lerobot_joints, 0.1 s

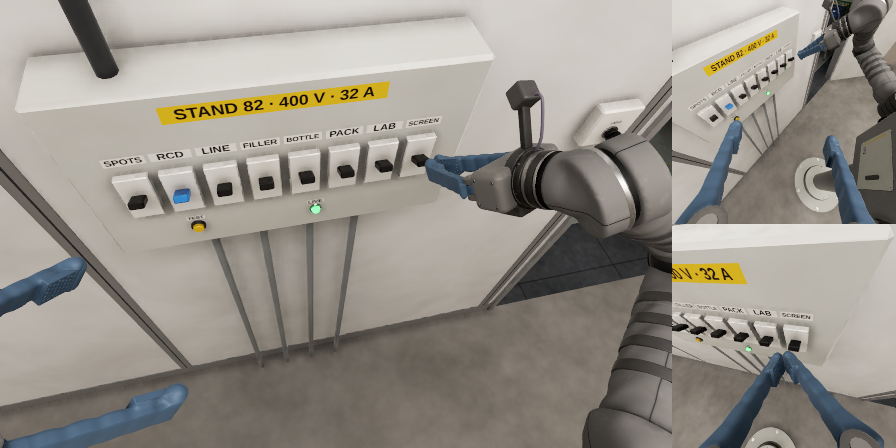R joints 96 62 -45 128 -143 126 8, 486 -283 1301, 75 9 -66, 12 -99 0, 0. L joints 104 44 -30 109 -108 126 -34, 369 143 1426, 32 -67 -66, -94 -33 -12, 124. Camera 198 47 1769, 47 -27 -84, -44 -90 4
{"right_j1.pos": 95.8, "right_j2.pos": 62.4, "right_j3.pos": -45.1, "right_j4.pos": 127.5, "right_j5.pos": -143.2, "right_j6.pos": 126.2, "right_j7.pos": 7.6, "right_grip.pos": 0, "left_j1.pos": 103.6, "left_j2.pos": 44.0, "left_j3.pos": -30.2, "left_j4.pos": 109.4, "left_j5.pos": -107.6, "left_j6.pos": 125.8, "left_j7.pos": -33.5, "left_grip.pos": 100}

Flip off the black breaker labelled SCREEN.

{"right_j1.pos": 94.6, "right_j2.pos": 62.1, "right_j3.pos": -45.5, "right_j4.pos": 125.9, "right_j5.pos": -143.8, "right_j6.pos": 124.3, "right_j7.pos": 7.0, "right_grip.pos": 0, "left_j1.pos": 103.6, "left_j2.pos": 44.0, "left_j3.pos": -30.2, "left_j4.pos": 109.4, "left_j5.pos": -107.6, "left_j6.pos": 125.8, "left_j7.pos": -33.5, "left_grip.pos": 100}
